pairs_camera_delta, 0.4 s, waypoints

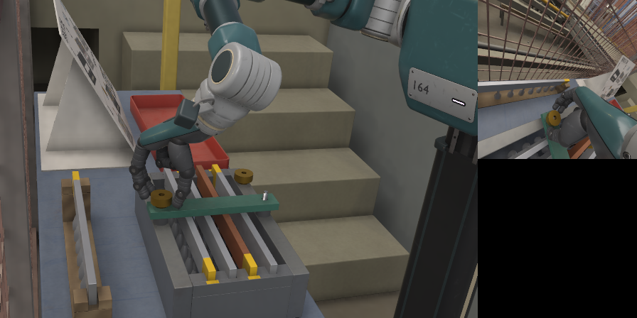R -110 50 872, -9 91 41, -87 -28 40, 36, tips 15 21 124, 23 72 125, 6 72 125, -10 41 63, -22 40 56. Base. Camera 549, 10 -90 -43

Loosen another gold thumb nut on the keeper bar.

position x=+2 y=+0 z=-1 rotation rx=-4.8 ry=+50.4 rz=+23.5 grip=+1 thumb thumb_x=+0 thumb_y=+0 thumb_z=+0 index index_x=+0 index_y=+0 index_z=+0 middle middle_x=+0 middle_y=+0 middle_z=+0 ring ring_x=+0 ring_y=+0 ring_z=+2 little little_x=+1 little_y=-1 little_z=+4 | base forward=+0 left=+0 turn_left=+0.0
